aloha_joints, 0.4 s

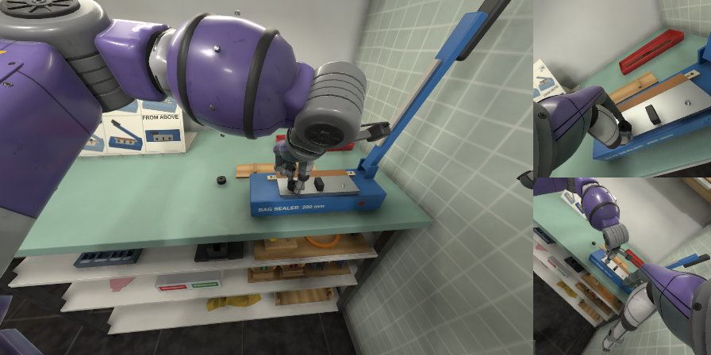R joints 64 145 13 132 -19 49 173, 338 -151 261, 0 -1 -100, 80 60 -1, 96, tips 15 -12 123, 21 106 124, 4 106 125, -13 107 122. L joints 152 29 -105 115 76 -97 118, 525 92 81, 0 0 -100, -82 -58 0, 10, tips 18 -29 124, 15 -65 126, 7 -43 72, -10 -40 64. Torso joints 240. Base. Head 22 37. Camera 215 33 335, 74 30 -61, 37 -93 0
[2.658, 0.510, -1.828, 2.016, 1.325, -1.691, 2.061, 0.10, 0.018, -0.029, 0.124, 0.015, -0.065, 0.126, 0.007, -0.043, 0.072, -0.010, -0.040, 0.064, 1.110, 2.533, 0.227, 2.297, -0.339, 0.851, 3.013, 1.00, 0.015, -0.012, 0.123, 0.021, 0.106, 0.124, 0.004, 0.106, 0.125, -0.013, 0.107, 0.122, 0.240, 0.000, 0.000, 0.000, 0.381, 0.651]

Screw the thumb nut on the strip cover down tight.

[2.655, 0.551, -1.822, 2.052, 1.286, -1.636, 1.961, 0.00, 0.015, -0.043, 0.120, 0.018, -0.048, 0.121, 0.007, -0.043, 0.068, -0.010, -0.040, 0.059, 1.110, 2.534, 0.228, 2.297, -0.339, 0.851, 3.013, 1.00, 0.015, -0.012, 0.123, 0.021, 0.106, 0.124, 0.004, 0.106, 0.125, -0.013, 0.107, 0.122, 0.240, 0.000, 0.000, 0.000, 0.380, 0.651]
